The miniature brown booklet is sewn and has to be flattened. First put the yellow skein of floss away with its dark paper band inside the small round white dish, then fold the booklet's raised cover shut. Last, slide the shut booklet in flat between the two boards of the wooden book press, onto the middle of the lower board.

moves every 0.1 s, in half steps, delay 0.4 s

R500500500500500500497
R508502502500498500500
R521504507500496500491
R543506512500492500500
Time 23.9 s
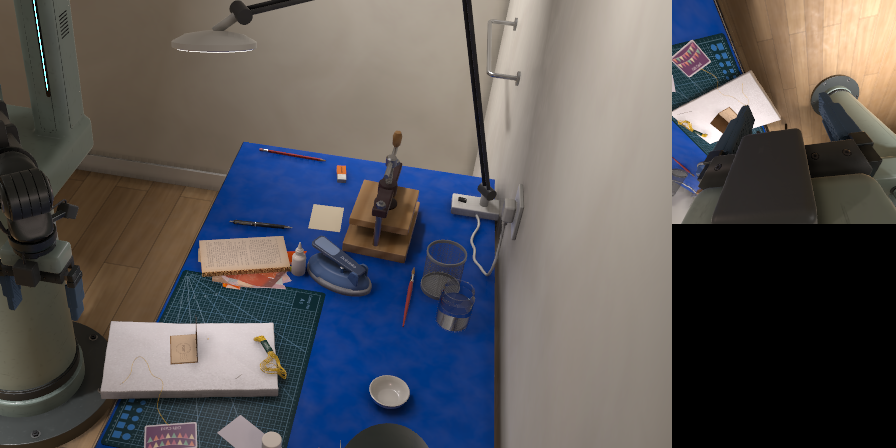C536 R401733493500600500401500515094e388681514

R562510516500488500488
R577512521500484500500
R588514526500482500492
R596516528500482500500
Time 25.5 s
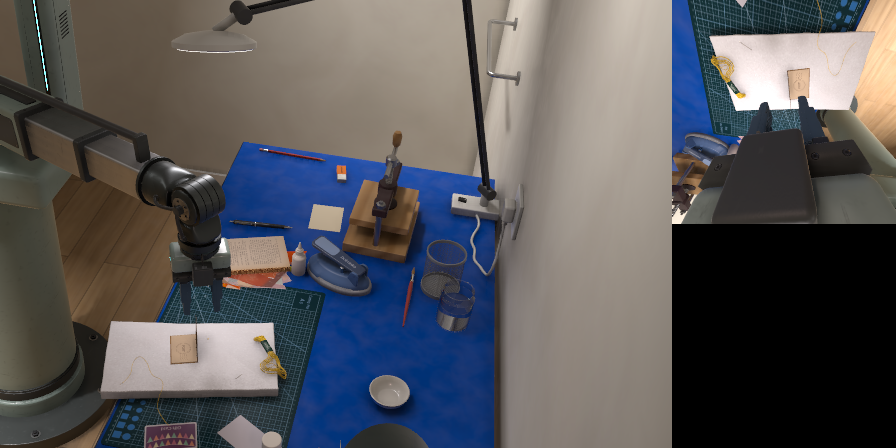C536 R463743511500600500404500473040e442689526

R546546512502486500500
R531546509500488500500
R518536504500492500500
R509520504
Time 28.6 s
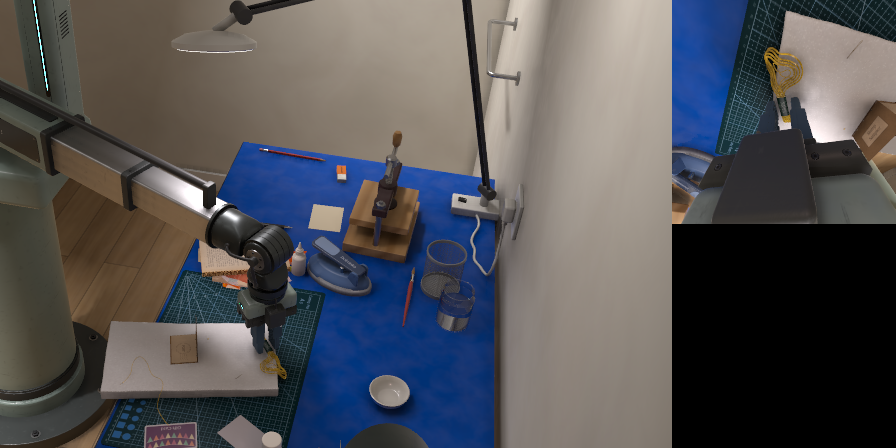C536 R489771517500600500412500453021e468714531

hold
R500500500500500500497
hold
hold
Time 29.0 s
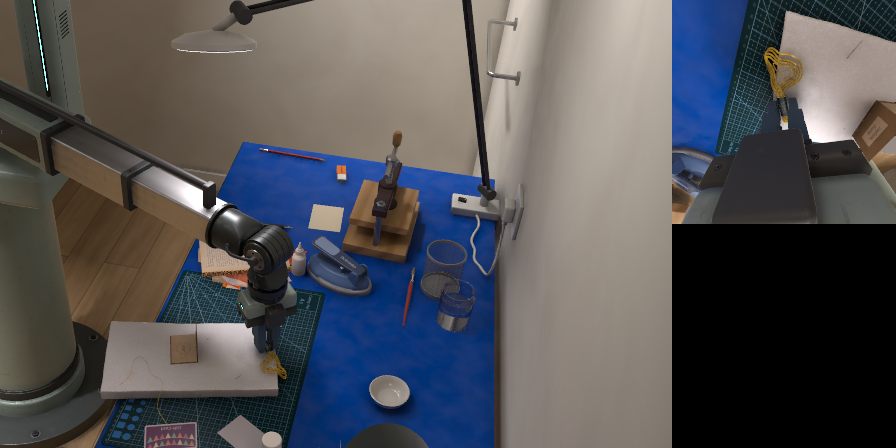C536 R489771517500600500412500453015e468714531

R500498500500500500497
R502486500
R504470499
R504450499500502500500
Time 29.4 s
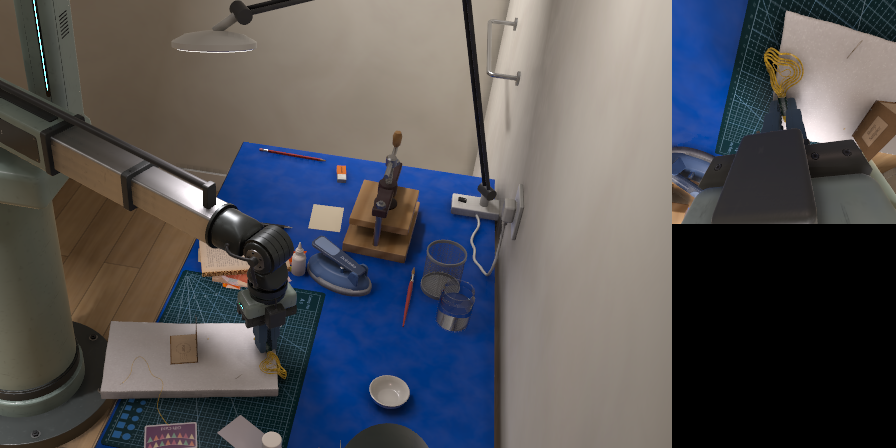C536 R489771517500600500412500453011e468714531

R507434497500504500500
R513428497500506500500
R522426495500506500500
R543436489500506500500
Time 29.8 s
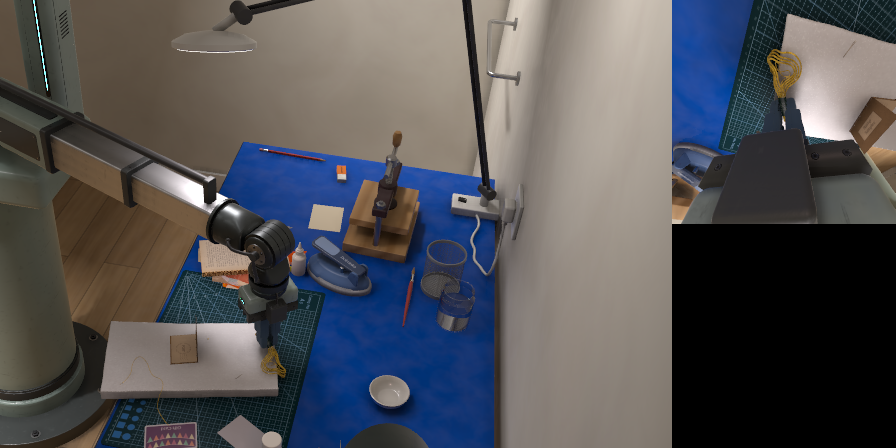C536 R489766517500600500412500453010e468711531

R565450484500506502500
R583476477500506502500
R594492474500506500500
R598504473500506498500
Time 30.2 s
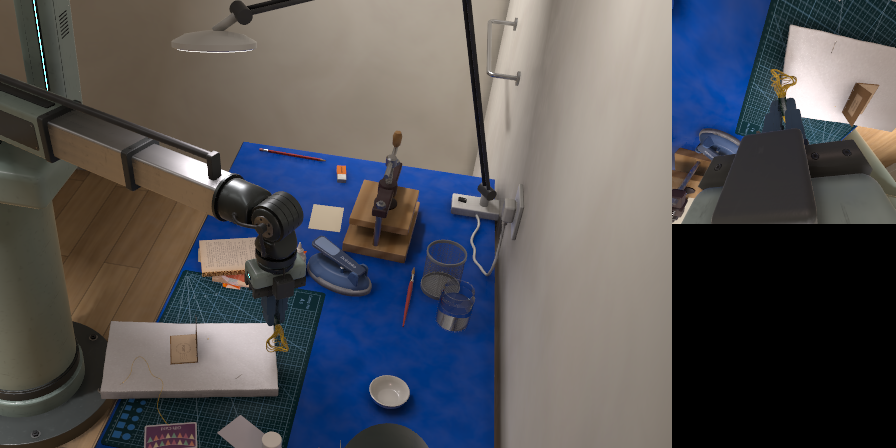C536 R493751516501600500410501456010e471698530

R598510475500506500500
R600514473500506500500
R594516474500506500500
R585522478500506498500
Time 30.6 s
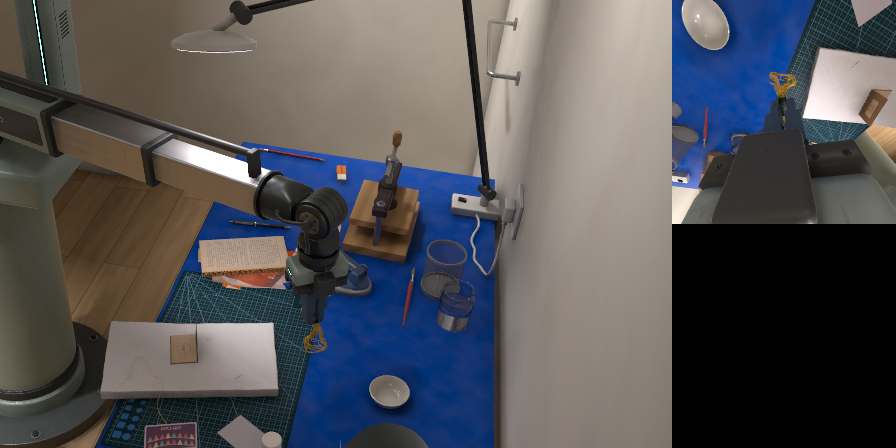C536 R511746511500600500408500461010e488691525

R572524481
R548518486500502500500
R532510493500502500500
R515504497
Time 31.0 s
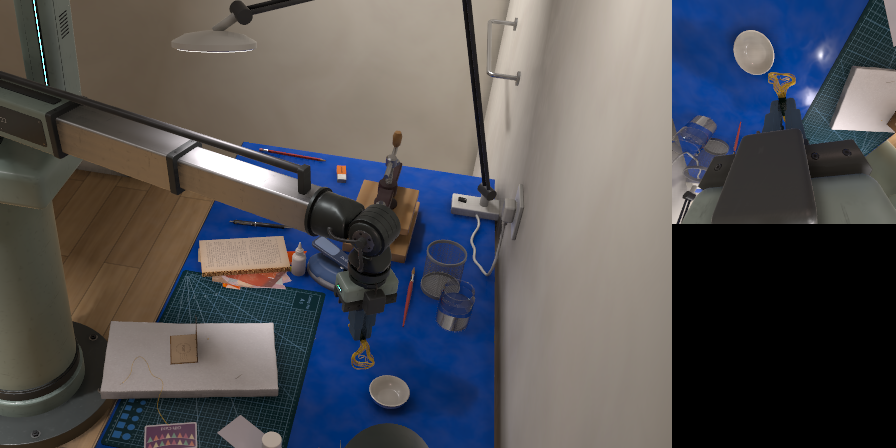C536 R532749505500600500406500465010e509693519

hold
R500500500
hold
hold
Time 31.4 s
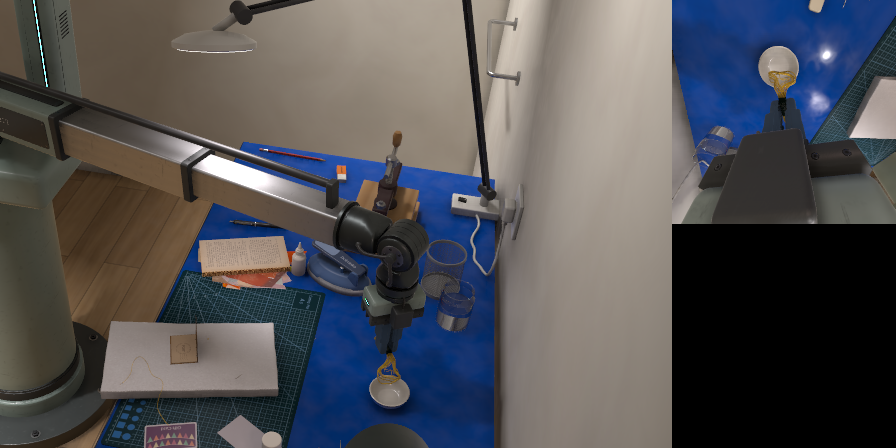C536 R542753503500600500406500467010e520697515

R500512500
R500528498
R501540496
R502548492
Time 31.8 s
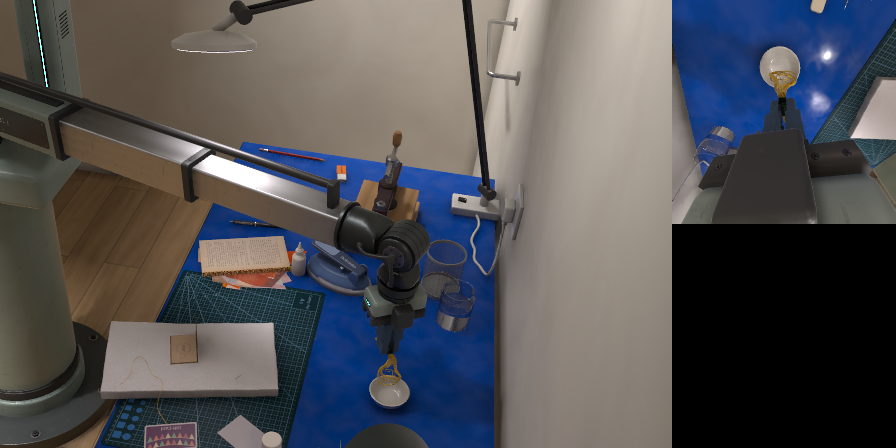C536 R542753503500600500406500467010e521697515

R505548489
R506540483
R509534479
R507530477
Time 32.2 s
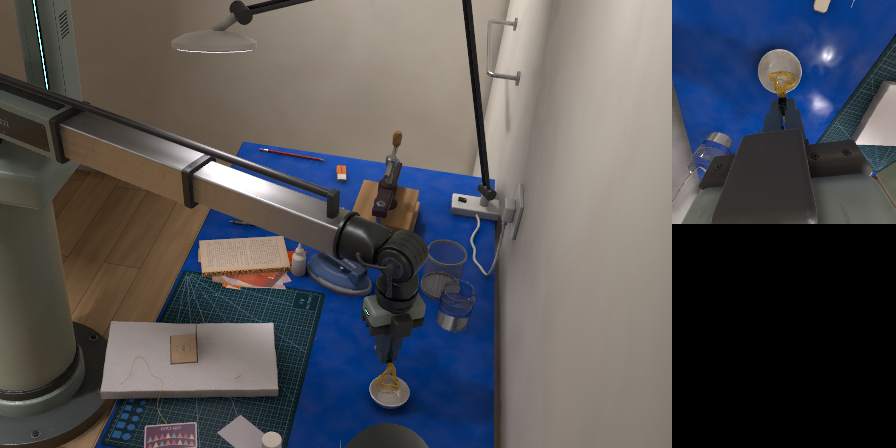C536 R542759502500600500406500467010e521702515

R507526479
R506524481
R505522489
R501518494500500500509
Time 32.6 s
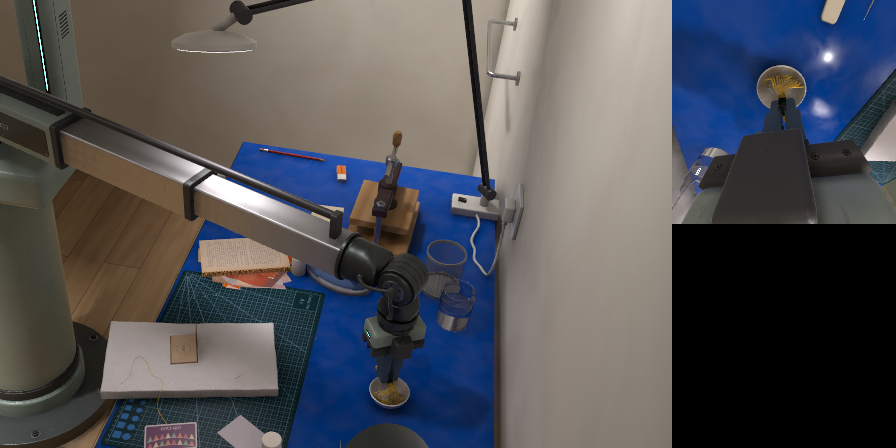C536 R544768499500600500406500466010e522710512

R500510498
hold
hold
hold
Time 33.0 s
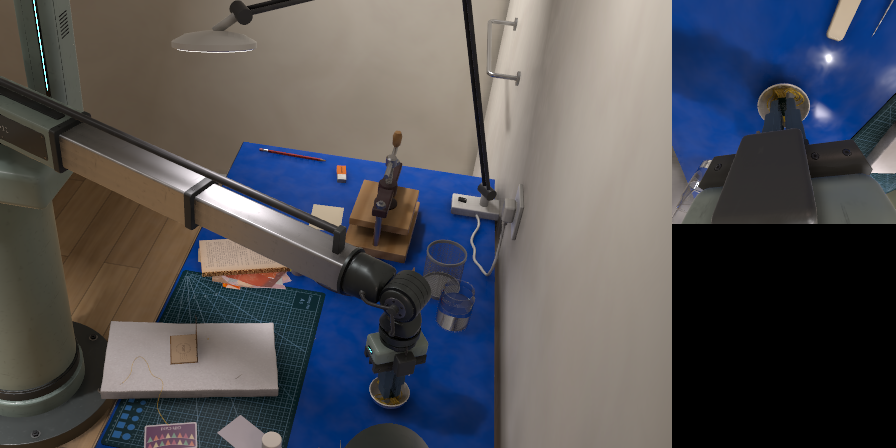C536 R545773495500600500406500466010e523715508

hold
hold
hold
hold
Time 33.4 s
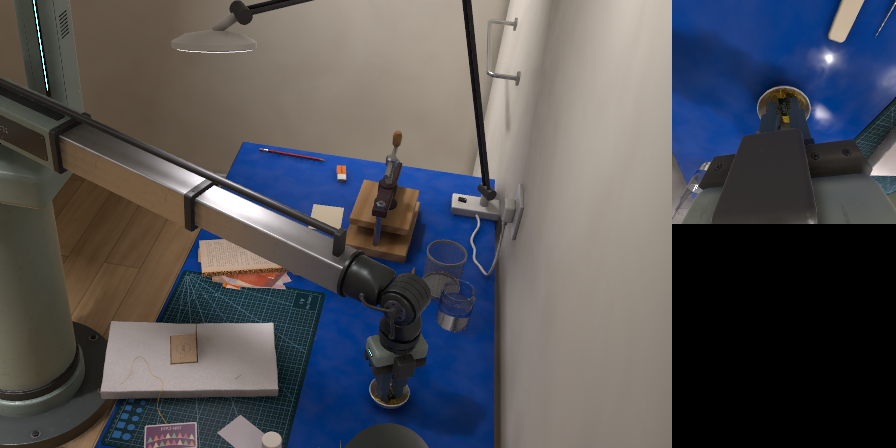C536 R545774495500600500406500466019e524716508

hold
R500484500
R498466500
R491444502500502500500
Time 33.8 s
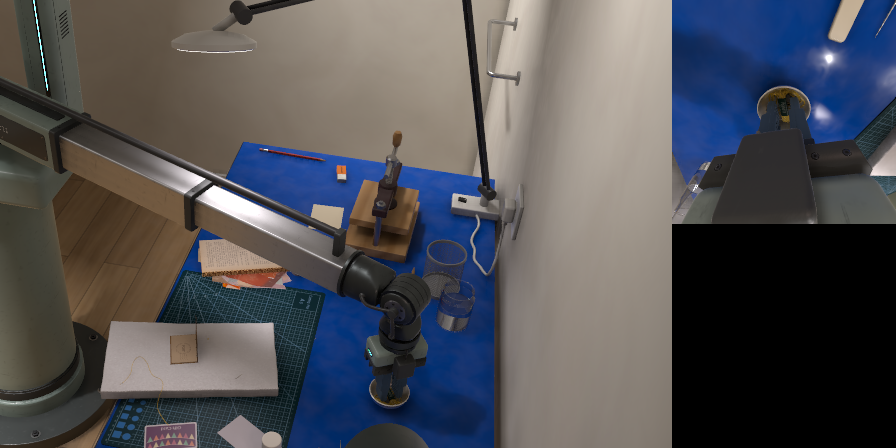C536 R545774495500600500406500466019e524716508

R480430506500504500506
R456428515500504500500
R432440522500504500510
R414458528500506500500
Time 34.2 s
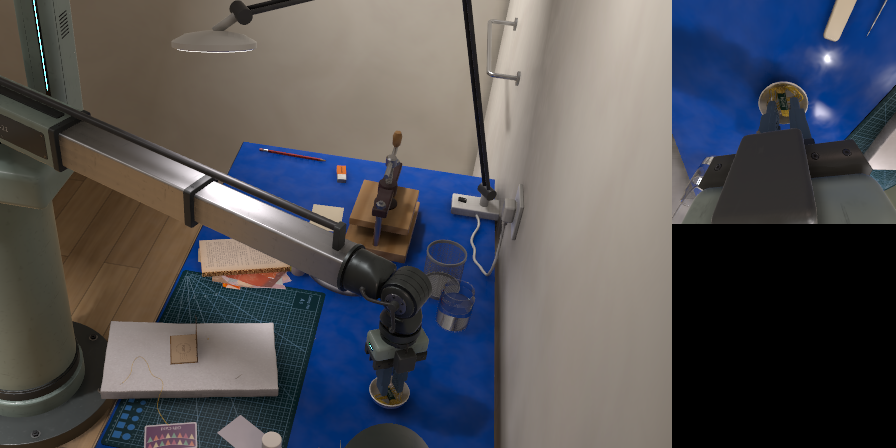C536 R545769495500600500406500467019e523713508

R403478532500506500517
R398488533500506500500
R398490533500506500507
R398492533500506502500
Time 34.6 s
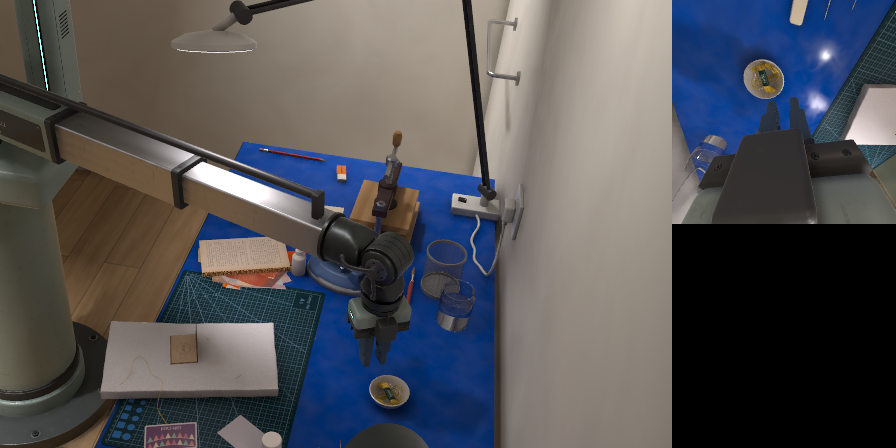C536 R533754498500600500405500470023e514700511

R398494533500506502507
R398494533500504500500
R401492531500504500504
R398494533500506500500
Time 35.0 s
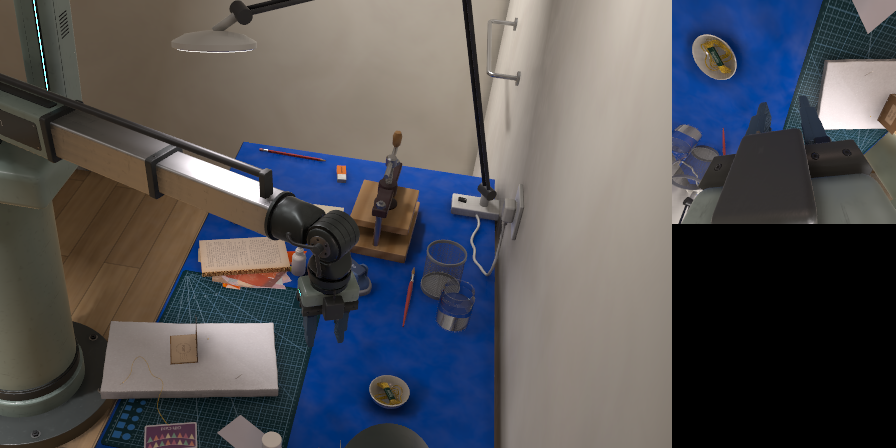C536 R512752506501600500403501474042e493697518

R403498530500506500505
R416508526500504500500
R432518522500504502500
R456524515
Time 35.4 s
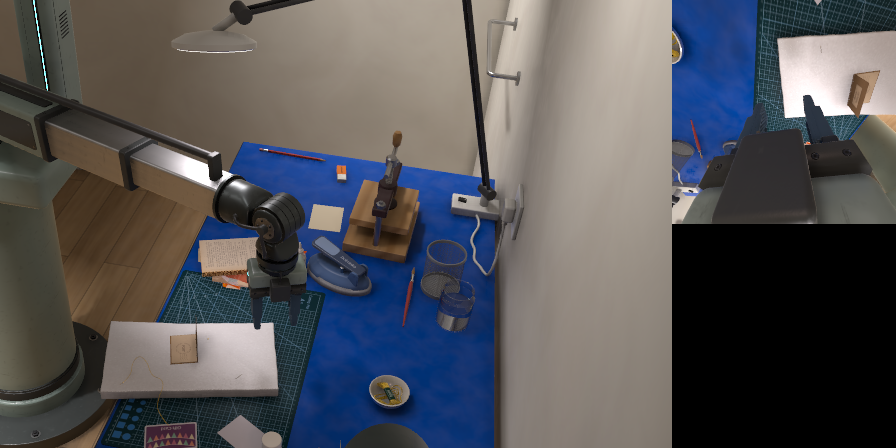C536 R490750513500600500402500478053e472695526

R474524508500502500500
R487514503
R496504499
hold
